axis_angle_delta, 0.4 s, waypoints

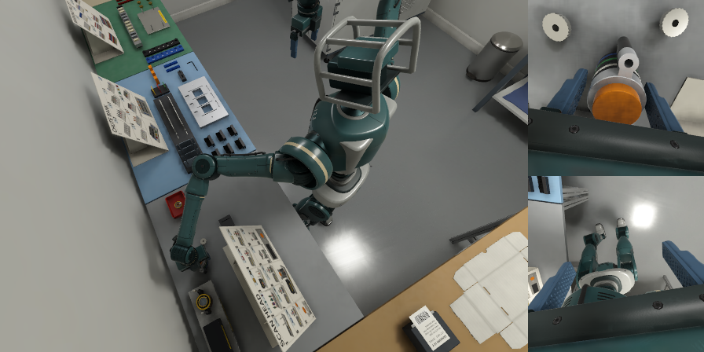R 324 -139 1352, 0 0 -100, 0 -100 0, 110. L 195 666 903, -1 -1 -100, -36 -93 1, 70. Base. Camera -145 578 2004, 32 -31 -90, -75 -66 -5

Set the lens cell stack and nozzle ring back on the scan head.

right position: 0.0 0.0 0.0
left position: 0.0 0.0 -2.6; rotation: 0.36 -0.73 -0.59 0.8
base: 0.0 0.0 0.0
